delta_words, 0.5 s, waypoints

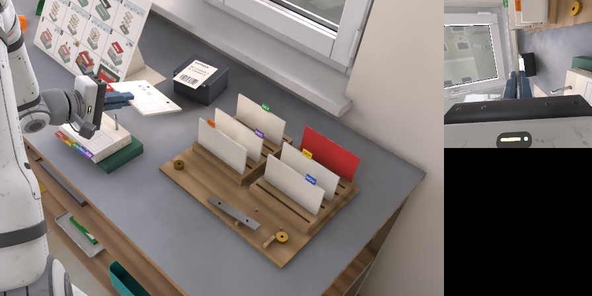R -172 653 806, 72 32 61, -21 95 -24, 4. Camera 826, 4 70 71, 100 -6 0

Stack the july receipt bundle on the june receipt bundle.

R left 117 down 38 near 14 tipaway 14 ccw 5 tipright 11 close 4
